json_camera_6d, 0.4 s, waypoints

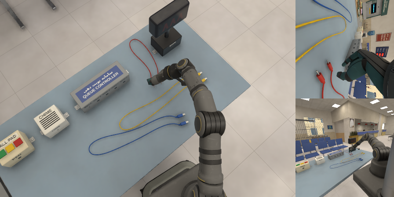R 24 -94 1240, -27 -13 95, -86 47 -18, 12, tips 12 22 104, 13 56 105, 5 37 63. Base. Camera 1183, 0 -35 -94
{"arm": {"position": [0.024, -0.094, 1.240], "rotation": [0.425, 0.873, 0.241, -0.863, 0.470, -0.183], "gripper": 0.012, "thumb": [0.012, 0.022, 0.104], "index": [0.013, 0.056, 0.105], "middle": [0.005, 0.037, 0.063]}, "base": [0.000, 0.000, 0.000]}

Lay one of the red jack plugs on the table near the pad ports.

{"arm": {"position": [0.020, -0.079, 1.283], "rotation": [0.401, 0.886, 0.234, -0.880, 0.444, -0.170], "gripper": 0.012, "thumb": [0.012, 0.022, 0.104], "index": [0.012, 0.057, 0.106], "middle": [0.005, 0.036, 0.063]}, "base": [0.000, 0.000, 0.000]}
